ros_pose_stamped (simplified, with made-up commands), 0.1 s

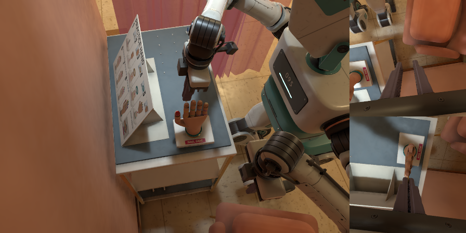R 482 -4 1064, 13 -2 -99, 7 100 -1, 2. L 370 283 1020, -1 1 -100, 6 100 1, 25. Base. Camera 594 402 1742, -8 -45 -89, -98 20 -1
right_pose: {position: {x: 0.4819, y: -0.0036, z: 1.0641}, orientation: {x: 0.036, y: 0.997, z: -0.006, w: 0.066}}
right_gripper: {position: 0.0018}
left_pose: {position: {x: 0.3696, y: 0.2829, z: 1.0197}, orientation: {x: -0.031, y: -0.999, z: -0.003, w: 0.004}}
left_gripper: {position: 0.0254}
base: {forward: 0.0000, left: 0.0000, turn_left: 0.000}

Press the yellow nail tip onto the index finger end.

right_pose: {position: {x: 0.4817, y: -0.0001, z: 1.0623}, orientation: {x: 0.038, y: 0.997, z: -0.003, w: 0.067}}
right_gripper: {position: 0.0000}
left_pose: {position: {x: 0.3697, y: 0.2826, z: 1.0198}, orientation: {x: -0.031, y: -0.999, z: -0.003, w: 0.004}}
